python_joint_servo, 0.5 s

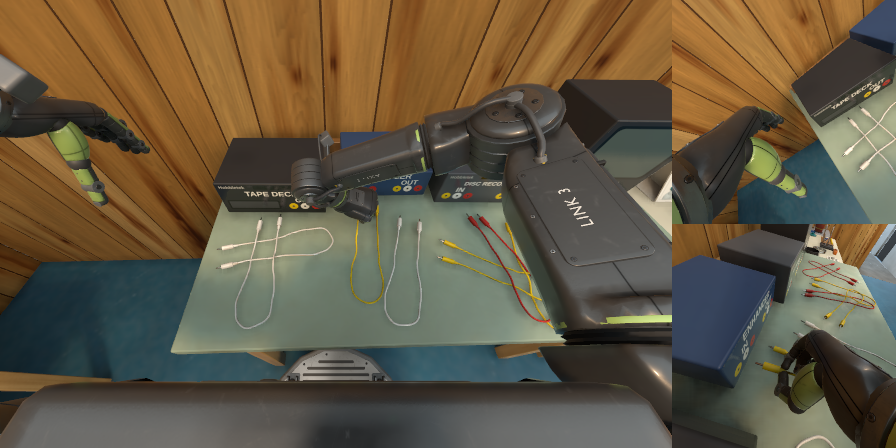R joints 97 3 -116 90 -103 101 10, 492 -55 857, 42 1 -91, -7 -100 -4, 0, tips 17 36 106, 19 53 108, 7 44 67, -10 41 60, -21 40 54. L joints 101 85 -67 127 86 -89 42, 381 342 1078, 0 0 -100, -100 0 0, 96, tips 15 12 123, 21 -106 124, 4 -106 125, -13 -107 122, -28 -104 102. Torso joints 367. Base. Head 0 54. Camera 95 3 1326, 59 0 -81, 0 -100 0
right.servo_j([1.697, 0.044, -2.025, 1.570, -1.796, 1.754, 0.170])
right.gripper.move(0.000)
right.move_thumb(0.017, 0.036, 0.106)
right.move_index(0.019, 0.053, 0.108)
right.move_middle(0.007, 0.044, 0.067)
right.move_ring(-0.010, 0.041, 0.060)
right.move_little(-0.021, 0.040, 0.054)
left.servo_j([1.756, 1.484, -1.172, 2.221, 1.497, -1.546, 0.728])
left.gripper.move(0.096)
left.move_thumb(0.015, 0.012, 0.123)
left.move_index(0.021, -0.106, 0.124)
left.move_middle(0.004, -0.106, 0.125)
left.move_ring(-0.013, -0.107, 0.122)
left.move_little(-0.028, -0.104, 0.102)
torso.move(0.367)
base.move(0.000, 0.000, 0.000)
head.move(0.001, 0.941)

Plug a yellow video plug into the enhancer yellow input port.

right.servo_j([1.689, 0.149, -1.997, 1.702, -1.931, 1.577, 0.237])
right.move_thumb(0.018, 0.038, 0.106)
right.move_index(0.019, 0.051, 0.107)
right.move_middle(0.007, 0.044, 0.068)
left.servo_j([1.755, 1.484, -1.173, 2.220, 1.496, -1.544, 0.726])
head.move(-0.001, 0.941)
